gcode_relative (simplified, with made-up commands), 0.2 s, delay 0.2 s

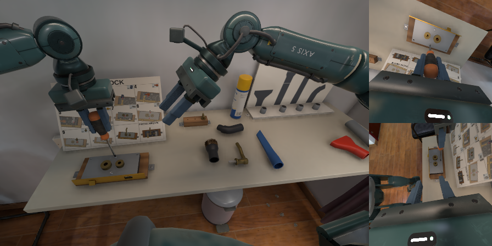R 398 -53 223, 0 69 -72, 100 0 0, 43. L 457 117 163, 0 0 -100, 4 100 0, 25. Base. Head -14 41. Camera 110 -21 441, 73 -19 -66, -25 -97 0

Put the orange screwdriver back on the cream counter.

T1 G91 G1 X-0.6 Y16.0 Z0.7
T2 G91 G1 X-2.6 Y0.1 Z7.3 A-2.8 B0.5 C11.0 S0.2
